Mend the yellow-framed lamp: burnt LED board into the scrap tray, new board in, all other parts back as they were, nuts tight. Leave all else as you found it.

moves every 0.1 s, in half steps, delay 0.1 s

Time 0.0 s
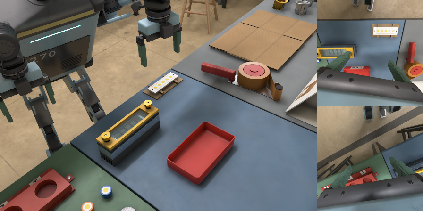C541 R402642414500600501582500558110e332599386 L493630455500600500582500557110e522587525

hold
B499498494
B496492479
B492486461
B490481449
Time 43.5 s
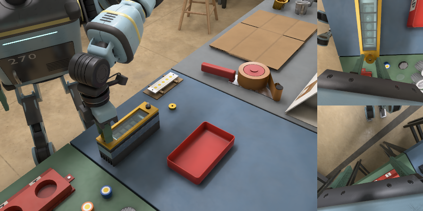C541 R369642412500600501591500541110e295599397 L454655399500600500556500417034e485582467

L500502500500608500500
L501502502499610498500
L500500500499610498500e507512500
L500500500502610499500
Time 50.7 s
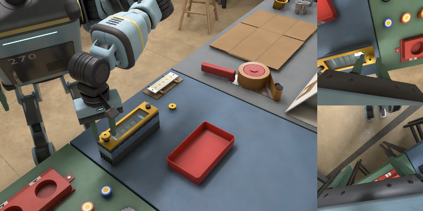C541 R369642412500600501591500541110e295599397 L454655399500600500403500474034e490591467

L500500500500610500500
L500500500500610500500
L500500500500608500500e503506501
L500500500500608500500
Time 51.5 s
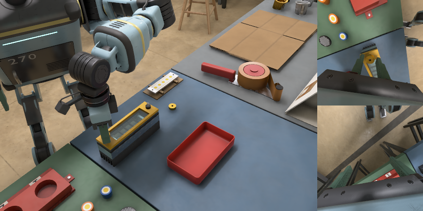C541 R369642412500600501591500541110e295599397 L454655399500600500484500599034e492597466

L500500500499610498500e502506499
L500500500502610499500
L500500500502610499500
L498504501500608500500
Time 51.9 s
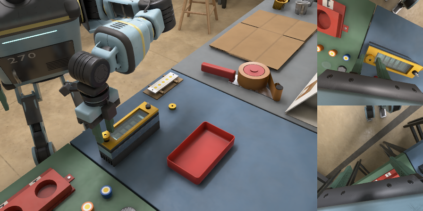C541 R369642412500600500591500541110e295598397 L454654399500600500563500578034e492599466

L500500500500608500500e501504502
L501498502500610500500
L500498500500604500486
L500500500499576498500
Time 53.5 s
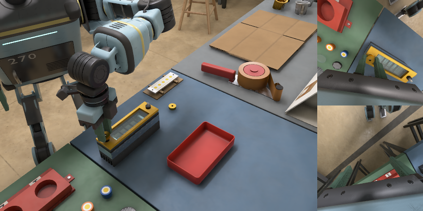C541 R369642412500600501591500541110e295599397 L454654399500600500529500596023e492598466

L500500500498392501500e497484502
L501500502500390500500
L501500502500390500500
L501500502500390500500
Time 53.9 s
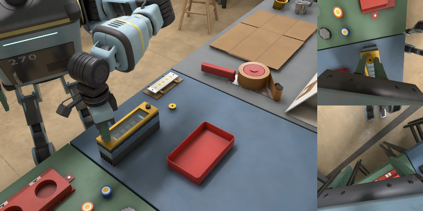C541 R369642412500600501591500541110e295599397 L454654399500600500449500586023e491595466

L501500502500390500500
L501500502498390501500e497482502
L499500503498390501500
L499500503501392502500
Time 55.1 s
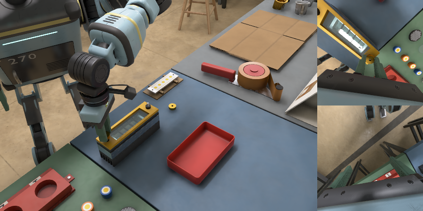C541 R369642412500600501591500541110e295599397 L454654399500600500491500400023e488586467

L499498498500396500500
L499498498500424500500
L499498498500458500500
L499498498498482501500
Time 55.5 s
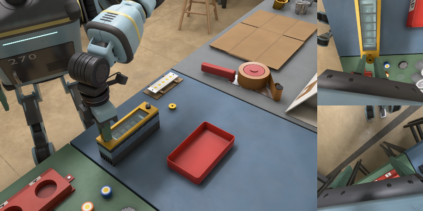C541 R369642412500600501591500541110e295599397 L454654399500600500559500419023e485582467

L499498498498494501500
hold
hold
L499498498500524500511
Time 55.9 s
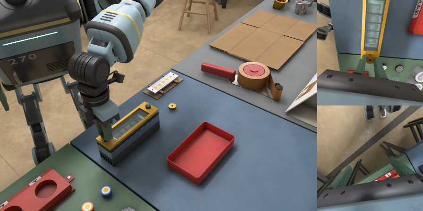C541 R369642412500600501591500541110e295599397 L454654399500600500566500425023e485582468

L499498498500552500500
L499500498500580500500
L501502502500600500500
L501500502500608500500
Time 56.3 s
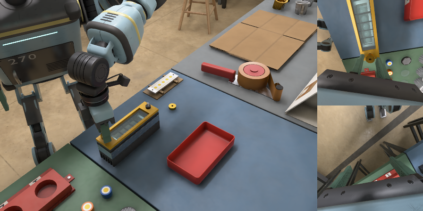C541 R369642412500600501591500541110e295599397 L454654399500600500535500406034e486584467

L500500500500608500500e507512500
L502502499500610500500
L500500500499610498500
L500500500499610498500
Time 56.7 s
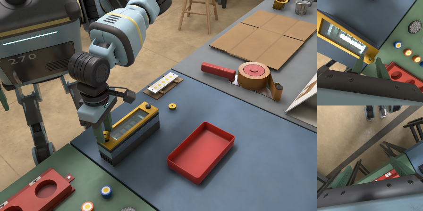C541 R369642412500600500591500541110e295599397 L454654399500600500455500411034e488587467

L500500500500610500500
L500502500502608499500
L500502500500610500500e503512498
L500500500500610500500
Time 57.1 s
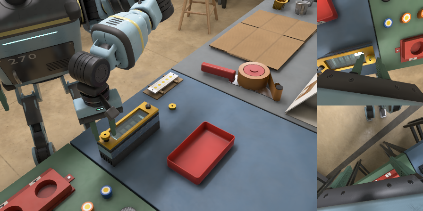C541 R369642412500600501591500541110e295599397 L454654399500600500404500474034e490592467

L500500500500610500500
L500500500500610500500
L500500500500608500500e503506501
L500500500499608498500
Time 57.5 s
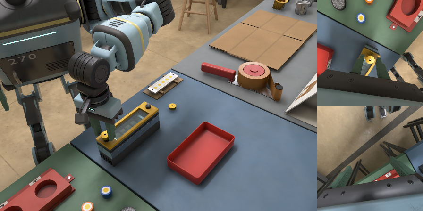C541 R369642412500600501591500541110e295599397 L454654399500600500416500554034e491595466

L500500500499610498500
L500502500500610500500
L500502500500610500500
L500500500502610499500
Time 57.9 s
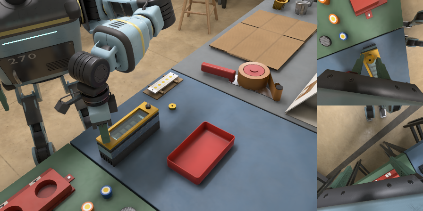C541 R369642412500600501591500541110e295599397 L454654399500600500484500599034e492597466

L500500500502610499500e498504497
L500500500500608500500
L500500500500608500500
L500500500500610500500
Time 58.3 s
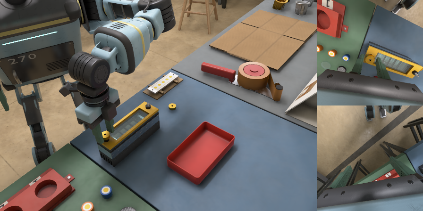C541 R369642412500600501591500541110e295599397 L454654399500600500562500578034e492599466

L500500500500610500500
L500502500499610498500e501502502
L500500500500604500486
L500498500502574499500
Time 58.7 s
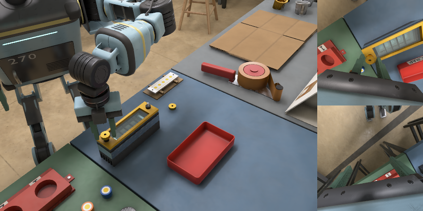C541 R369642412500600501591500541110e295599397 L454655399500600500599500516034e493601466

L500500500500538500500
L500502500500496500500
L500502500500458500500
L500500500500424500495
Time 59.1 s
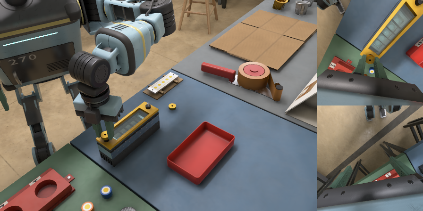C541 R369642412500600501591500541110e295599397 L454654399500600500597500475023e493602466

L500500500500400500500
L500500500500392500500e499490503
L500500500500390500500
L500500500500390500500
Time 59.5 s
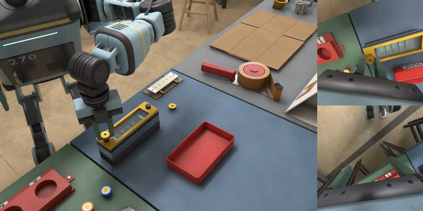C541 R369642412500600501591500541110e295599397 L454654399500600500595500532023e492601466

L500500500500392500500e497490499
L500500500498392501500
L500500500498390501500e499488503
L500500500500390500500
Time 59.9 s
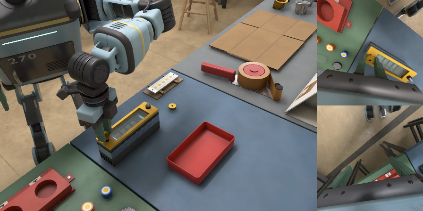C541 R369642412500600500591500541110e295598397 L454654399500600500530500595023e492599466

L500500500500390500500
L500500500500390500500e497484502
L500500500500390500500
L500500500498390501500
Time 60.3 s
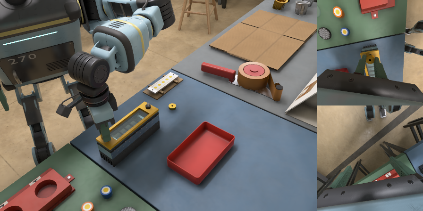C541 R369642412500600501591500541110e295599397 L454654399500600500449500586023e491596466

L501500502498390501500
L501500502500390500500e497486502
L500500500500390500500
L500500500501390502500e494484502
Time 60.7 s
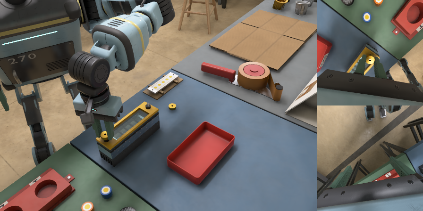C541 R369642412500600501591500541110e295599397 L454654399500600500402500520023e491593467

L500500500501390502500
L498500501500392500500
L498500501500392500500
L498500501500390500500e492480503
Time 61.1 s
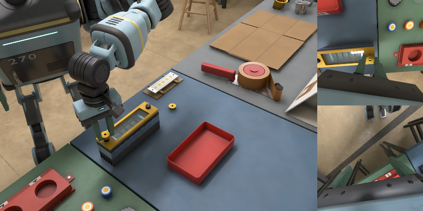C541 R369642412500600501591500541110e295599397 L454654399500600500414500449023e490590467

L498500501498390501500
L498500501498390501500
L498498501500390500500
L500498500501390502500e488480501
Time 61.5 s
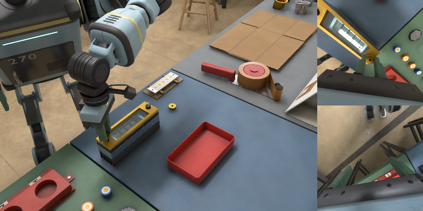C541 R369642412500600501591500541110e295599397 L454654399500600500490500400023e488586467

L499498498499396503500
L499498498498424501500
L499498498500458500500
L499498498500482500500
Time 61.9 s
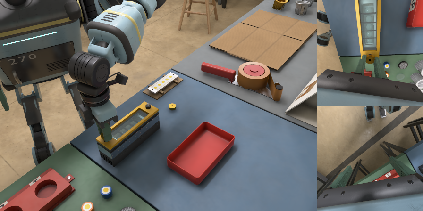C541 R369642412500600501591500541110e295599397 L454654399500600500555500417023e486583467

hold
hold
L499498498500524500511
L499498498500552500500
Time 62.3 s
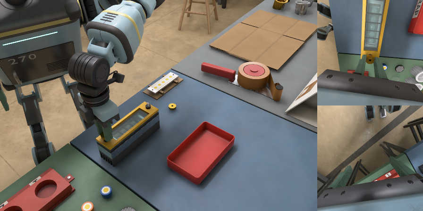C541 R369642412500600501591500541110e295599397 L454654399500600500566500425023e485582467

L500500500500578500500
L501502502500598500500e510514500
L501502502500608500500
L500500500500610500500
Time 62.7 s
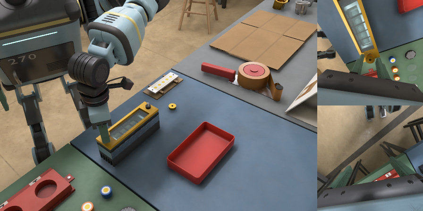C541 R369642412500600501591500541110e295599397 L454654399500600500516500401034e487585467

L500502500500610500500
L502500499499610498500
L500500500499610498500e504510499
L500500500500608500500
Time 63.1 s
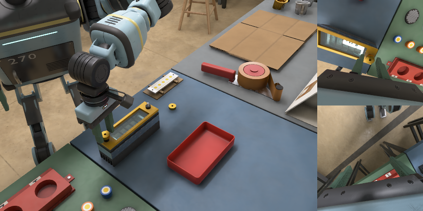C541 R369642412500600501591500541110e295599397 L454654399500600500446500416034e489590467

L500500500500608500500
L500500500500610500500
L500500500500610500500
L500500500500610500500e503512498
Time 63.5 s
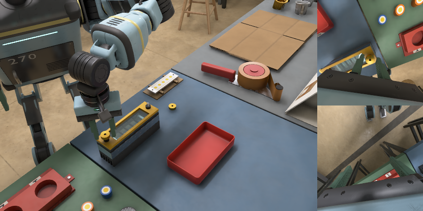C541 R369642412500600501591500541110e295599397 L454654399500600500401500484034e491593467

L500500500499608498500
L500500500499610498500
L500502500502610499500
L500500500502608499500e499504498
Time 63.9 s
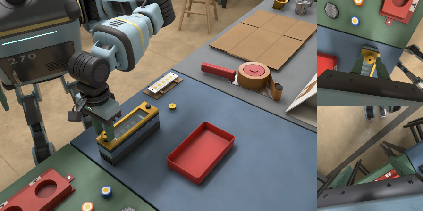C541 R369642412500600501591500541110e295599397 L454654399500600499429500571034e492596467

L500500500500610500500
L500498500500610500500
L500500500500610500500
L500502500500610500500
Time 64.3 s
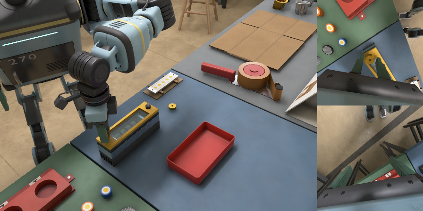C541 R369642412500600501591500541110e295599397 L454654399500600500505500600034e492598466

L500502500500610500500e501508497
L500500500500608500500
L500498500499608498500
L500502500501610497500
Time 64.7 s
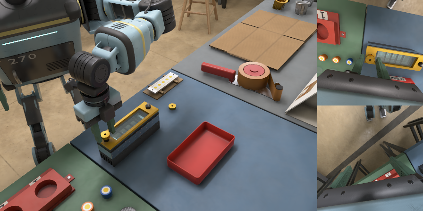C541 R369642412500600500591500541110e295599397 L454654399500600500571500571034e492600466

L500500500502610499500e499506498
L500500500500604500486
L500500500500576500500
L500500500500538500500
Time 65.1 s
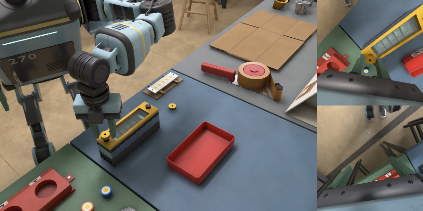C541 R369642412500600501591500541110e295599397 L454654399500600500599500487033e493602466

L500500500500496500500
L500500500500460500500
L500500500500428500495e498490501
L500500500500408500500
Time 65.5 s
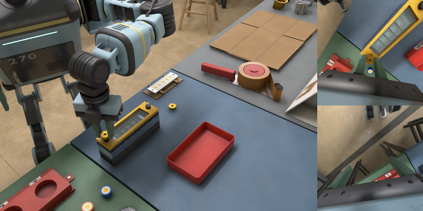C541 R369642412500600501591500541110e295599397 L454654399500600500599500484023e493603466

L500500500500400500500
L500500500500396500500
Re498500501 L500500500500396500500e498488501
L500500500498398501500
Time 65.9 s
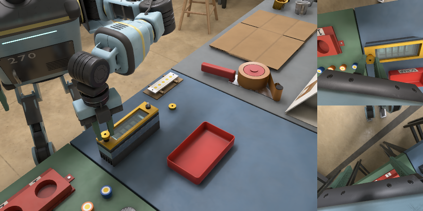C541 R369642412500600501591500541110e295598397 L454654399500600500589500546023e492601466

L500500500498396501500
L500500500500396500500
L500500500500398500500e497484502
L500500500498396501500
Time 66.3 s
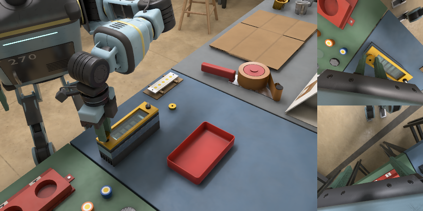C541 R369642412500600501591500541110e295598397 L454654399500600500520500598023e492599466

L500498500498396501500
L500498500498398501500
L500498500500398500500
L500498500500396500500e496486501
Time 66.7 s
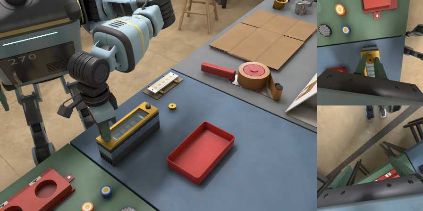C541 R369642412500600501591500541110e295598397 L454654399500600500445500583023e491596466

L500498500498396501500
L500498500500396500500
L500498500500396500500e494482502
L500498500498398501500
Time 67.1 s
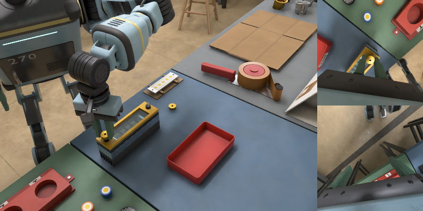C541 R369642412500600501591500541110e295598397 L454654399500600500404500528023e491594466

L500498500500398500500
L500498500500396500500
L500498500498396501500
L500498500498396501500e494482502
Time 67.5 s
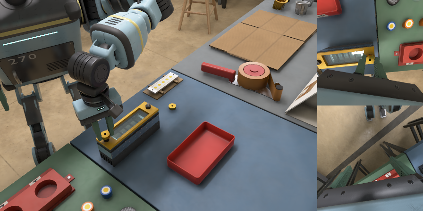C541 R369642412500600501591500541110e295598397 L454654399500600500412500452023e490591467

L500498500500398500500
L500498500500398500500
L500498500498396501500e492480503
L500498500498402501500
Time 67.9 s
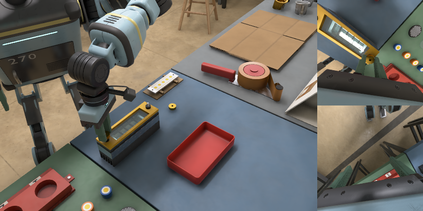C541 R369642412500600501591500541110e295598397 L454654399500600500482500402023e488587467

L500496500501430502500
L500494500501460502500
L500494500500482500500
hold
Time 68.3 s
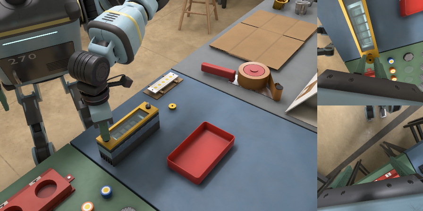C541 R369642412500600501591500541110e295598397 L454653399500600500535500406023e487584467

hold
hold
L500488500
L500476500500504500500
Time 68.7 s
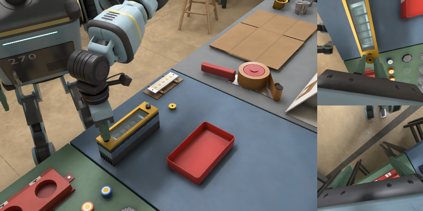C541 R369642412500600501591500541110e295598397 L454653399500600500537500407023e487584468

L508468494500510500500
L520472487500516500500
L540488473500522500500
L558508461500524500500
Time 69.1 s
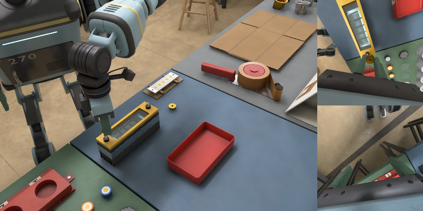C541 R369642412500600501591500541110e295598397 L457647397500600500528500404023e486583468

L567522452500528500500
L568532451499532498500
L558550461499534498500
L541568472499534498500
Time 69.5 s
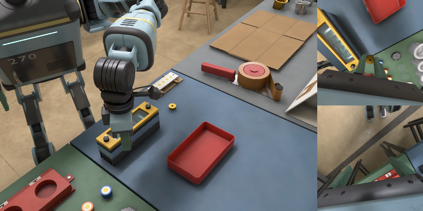C541 R369642412500600501591500541110e295598397 L471652387500600500506500400023e485590463

L523584484499534498500
L508590494500530500500
L502576499500524500500
L500554500499516498500
